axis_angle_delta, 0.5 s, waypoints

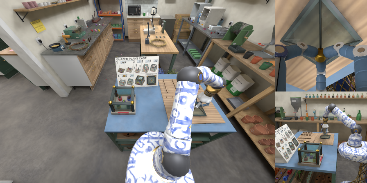R 428 -338 965, 0 1 -100, -98 -22 0, 12, tips 0 -15 131, 11 6 131, -13 7 131. Base. Head 0 49. Camera 19 151 1603, 66 0 -75, 0 -100 0

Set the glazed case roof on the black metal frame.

position: 0.3 3.3 4.6; rotation: -0.02 -0.01 1.00 5.2; gripper: 0.0; thumb: 0.0 0.8 -0.5; index: -1.2 -0.7 -0.9; middle: 1.2 -0.7 -0.9
head: -0.1 0.0
